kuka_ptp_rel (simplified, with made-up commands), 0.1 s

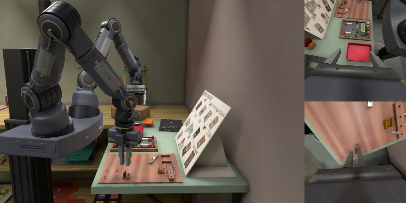R joints 23 36 22 120 -58 40 -35, 385 -225 60, 0 0 -100, 99 -17 0, 14. L joints 29 17 -25 118 31 66 -151, 296 316 160, 14 -69 -71, -98 -20 0, 90. Torso joints 570. Base. Camera 616 -1023 443, -16 97 -19, 99 17 1

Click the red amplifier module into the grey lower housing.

R: PTP_REL {A1 -0.12, A2 0.64, A3 -0.66, A4 0.02, A5 -0.85, A6 -0.69, A7 0.55}
